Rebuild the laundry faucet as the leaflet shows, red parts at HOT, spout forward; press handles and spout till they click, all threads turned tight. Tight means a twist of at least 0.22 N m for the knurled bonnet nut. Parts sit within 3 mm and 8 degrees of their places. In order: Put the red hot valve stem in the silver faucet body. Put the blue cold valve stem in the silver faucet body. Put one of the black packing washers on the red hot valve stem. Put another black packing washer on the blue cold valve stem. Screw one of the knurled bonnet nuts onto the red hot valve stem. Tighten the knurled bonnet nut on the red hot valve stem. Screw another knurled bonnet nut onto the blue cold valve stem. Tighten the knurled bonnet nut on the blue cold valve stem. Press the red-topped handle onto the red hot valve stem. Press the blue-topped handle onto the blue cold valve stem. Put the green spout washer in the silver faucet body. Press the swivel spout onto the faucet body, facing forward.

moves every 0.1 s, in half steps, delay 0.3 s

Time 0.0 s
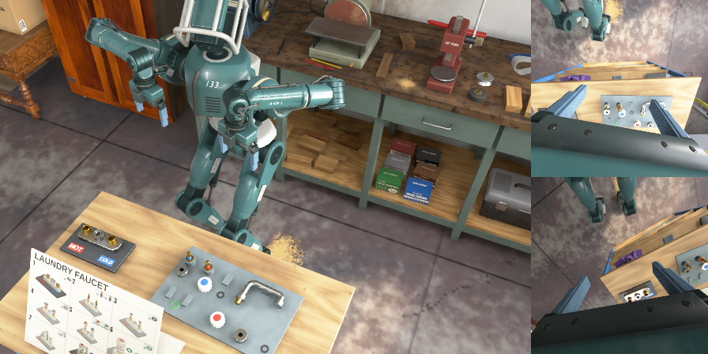C546 R405764571500600499576500436110e360722630 L477765525499600501577501436110e545727553

hold
B501501502
B503504508
B506509516
B509514524
B512518531
B514522538
B517526545
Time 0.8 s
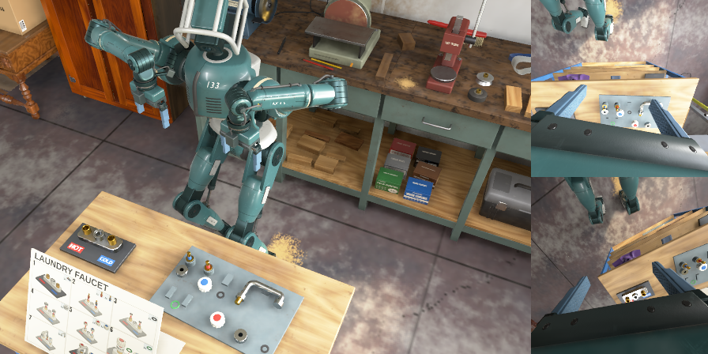C546 R407764568500600499578499437110e360722626 L480765524499600500578501438110e547727553

B519529551
B520532556
B521535560
B523537563
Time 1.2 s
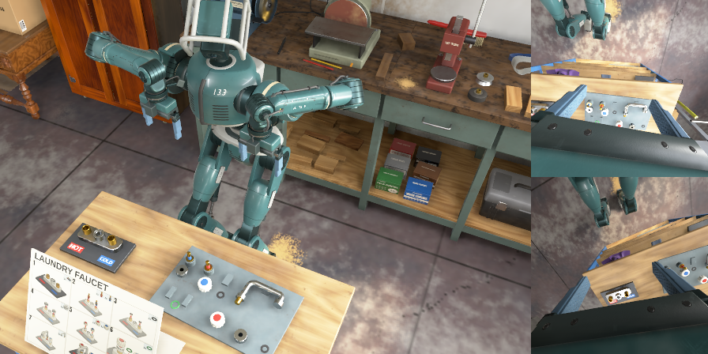C546 R419764553500600499584499446110e366722605 L496765517499600500585501447110e560727553

B524539566
B524540569
B524540570
B524540569
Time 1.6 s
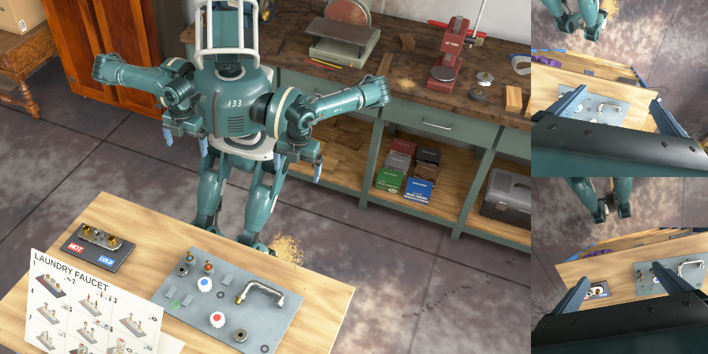C546 R441764531500600499592500462110e380722573 L523765509499600500593501462110e579727556

B524539568
B524538566
B523537563
B521535559
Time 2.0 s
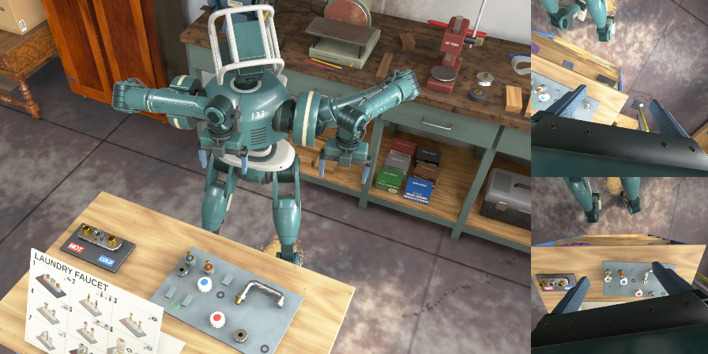C546 R471764511500600499598500481110e402722540 L556765506499600500598501482110e601727564

B519532555
B518528549
B516524543
B514520536
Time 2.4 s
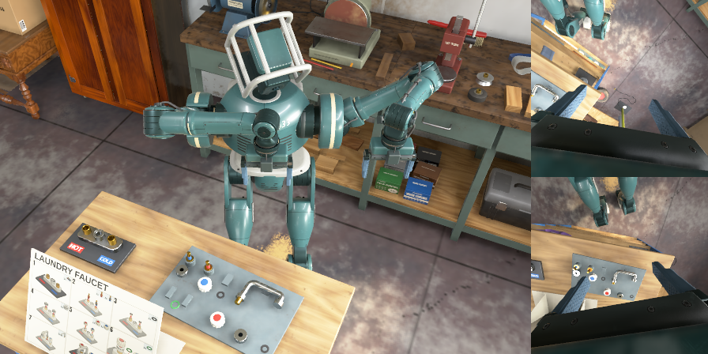C546 R502764498500600499600500500110e429722513 L587765509499600500600501501110e620727575

B511516529
B508513522
B505508514
B502503506
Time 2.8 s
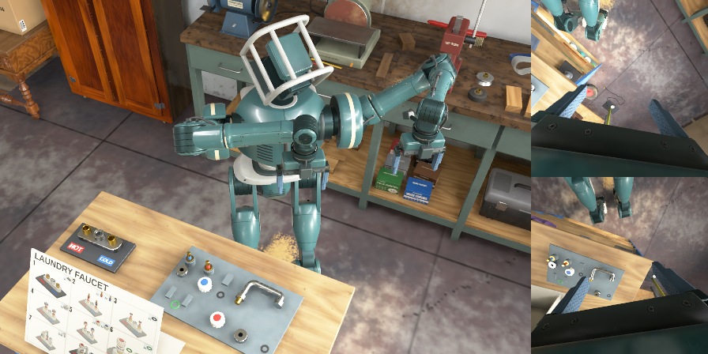C546 R525764493500600499599500513110e450722498 L607765515499600500599501514110e631727584

hold
hold
hold
hold
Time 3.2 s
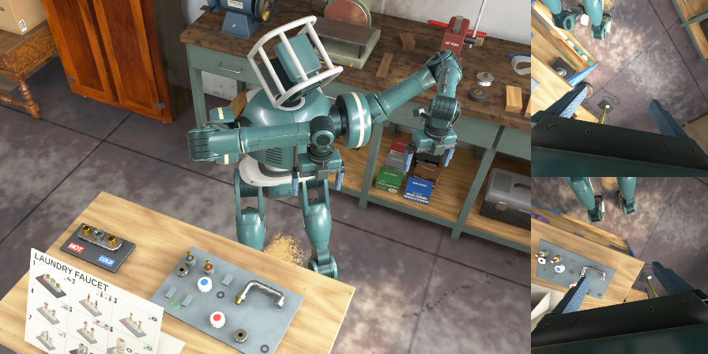C546 R533764492500600499598500518110e458722494 L614766518499600500598501519110e635727588

hold
hold
hold
R497502499
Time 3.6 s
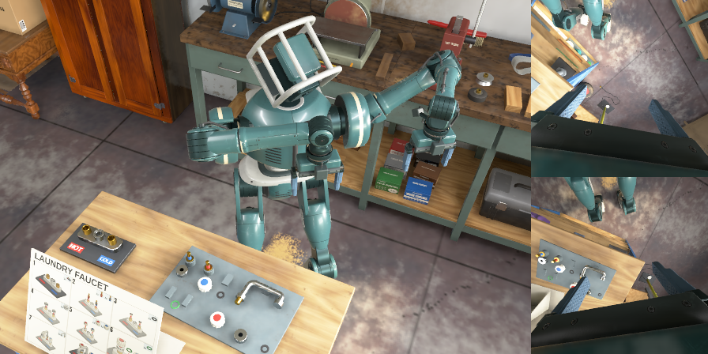C546 R532764492501600499598500518110e458722494 L614765518499600500598501519110e635727588

R491504493501504497500
R480508482503508497500e476518488
R466514472503510497500e463530480
R455522466504514494500e448540477
R445530461503518492500e436550477
R432538457503522492500e426560481
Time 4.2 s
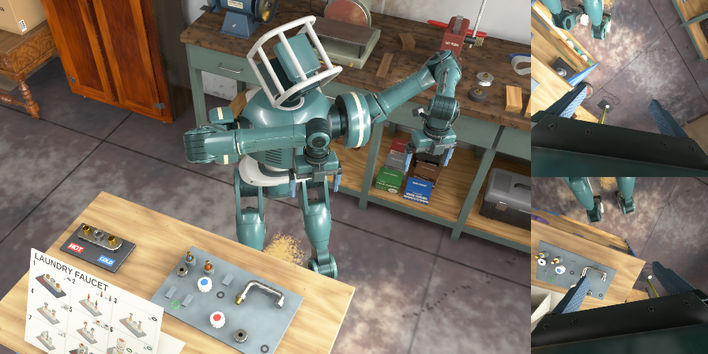C546 R530764490502600500599498515110e455723493 L614765518499600500598501519110e635727588

R423546454506526493500e418568486
R412556454506530493500e412574495
R405564459505534496500e408578505
R397570466504536499500e406578518
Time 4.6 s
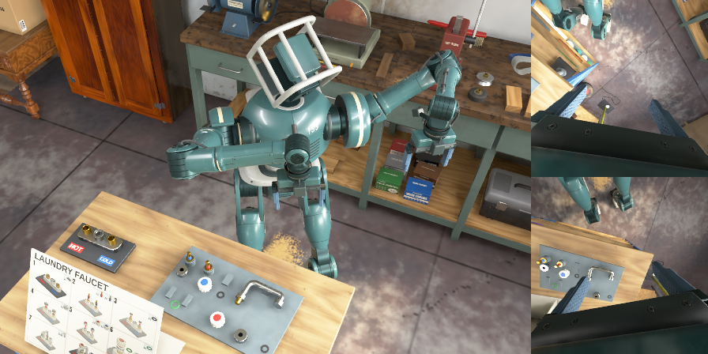C546 R519770482507600502600493503110e442734488 L614765518499600500598501519110e635727588

R394572474503538501500e405576532
R391572483501538504500e409572543
R391572494502538506500e418568550
R396568503501538508500e422554559
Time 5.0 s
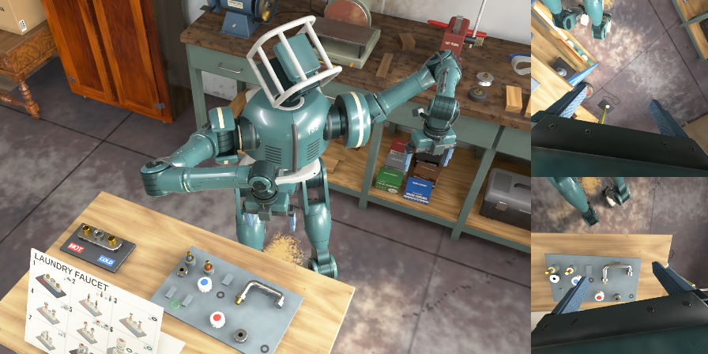C546 R499784473512599504597489478110e422750489 L614765518499600500598501519110e635727588

R401562510499536509500e435546561
R409554515500532511500e442532562
R419544518500528511500e453522556
R434534518500522511500e465514548
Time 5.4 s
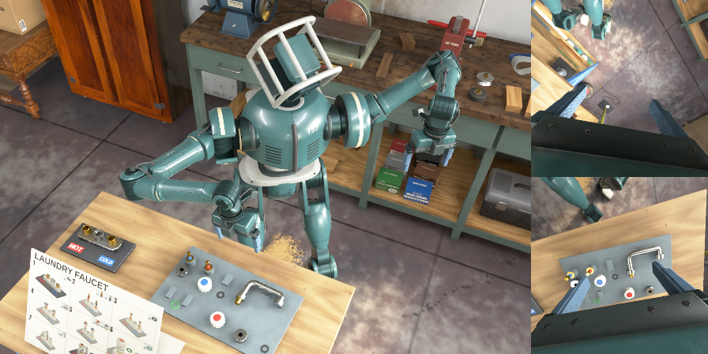C546 R476799471510599502587492451110e404764500 L614765518499600500598501519110e635727588

R449526517501516508500e472510540
R462518512500512506500e483508528 Le500502500
R479510508500508504500
R493504503
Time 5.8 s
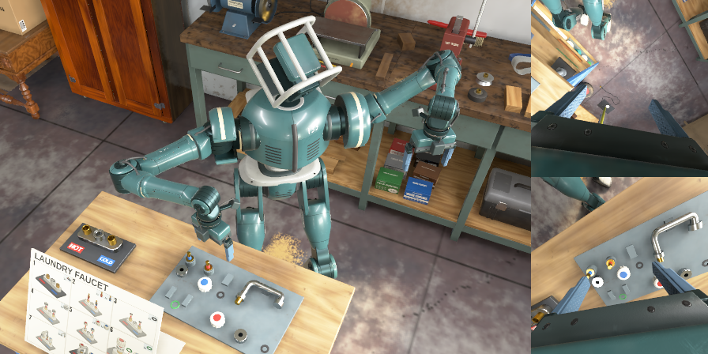C546 R459809474503600500575498434110e394770512 L614765518499600500598501519110e635727588

hold
hold
hold
R500510500500500500460
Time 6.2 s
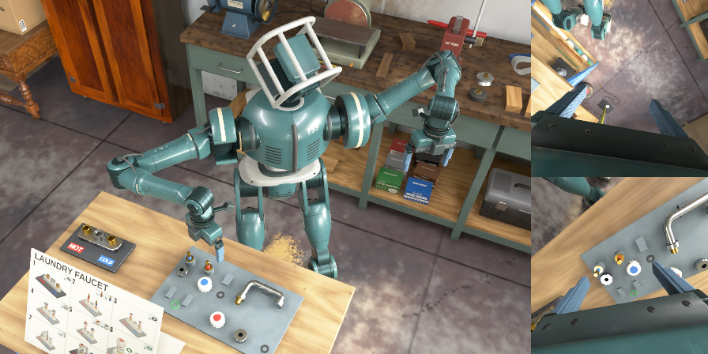C546 R453812476500600500571500430110e391771517 L614765518499600500598501519110e635727588

R498522501500500500460
R496528500500500500460
R497526499500500500460
R497526499500500500460
R497528499500500500460
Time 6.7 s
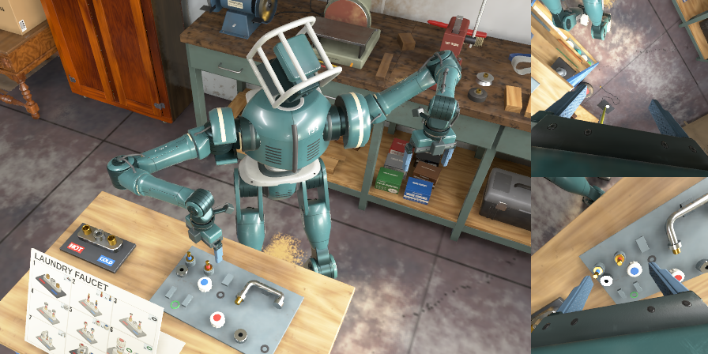C546 R453815476500600500571500430094e391771517 L614765518499600500598501519110e635727588

R497528499500500500460
R497528499500500500463
R497532499
R500538500
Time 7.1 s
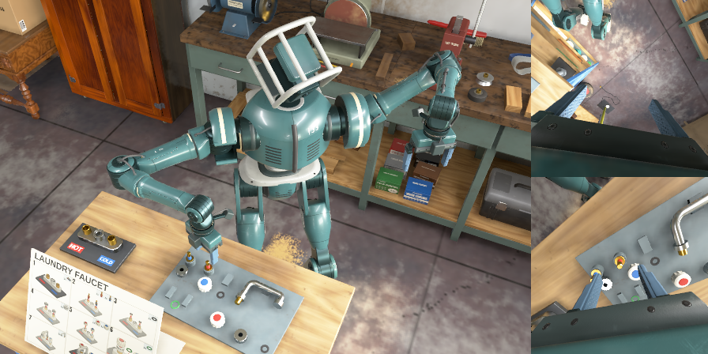C546 R452820476500600500571500430058e390773518 L614765518499600500598501519110e635727588

R500538500
R500532500
R500522500
R500514500
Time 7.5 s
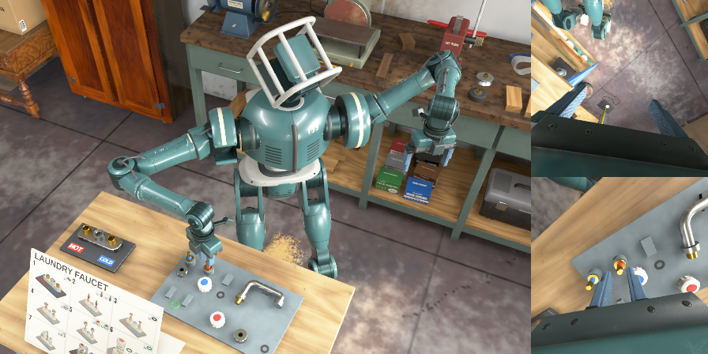C546 R452828476500600500571500430026e390774519 L614765518499600500598501519110e635727588

R500508500
hold
hold
R500498500500500500474
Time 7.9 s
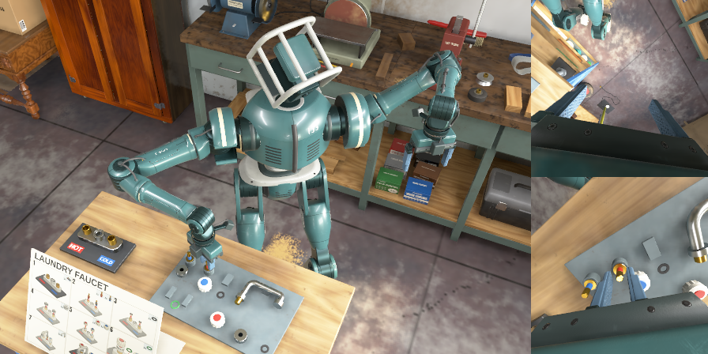C546 R452832476500600500571500430026e390775519 L614765518499600500598501519110e635727588

hold
hold
hold
hold
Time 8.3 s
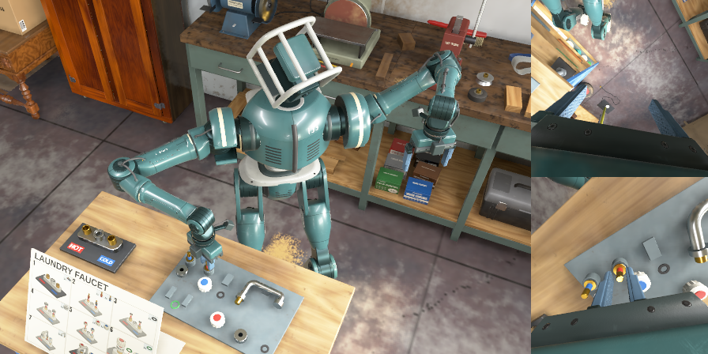C546 R452832476500600500571500430019e390775519 L614765518499600500598501519110e635727588

hold
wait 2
R500484500
R500462500
R498440501
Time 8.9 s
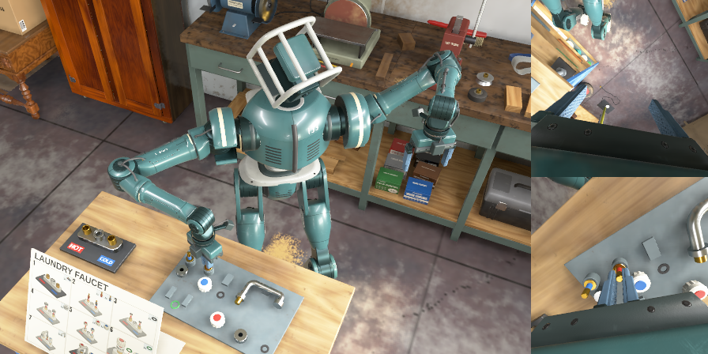C546 R452832476500600500571500430011e390775519 L614765518499600500598501519110e635727588

R493428503
R475436507
R454452515
R428472525
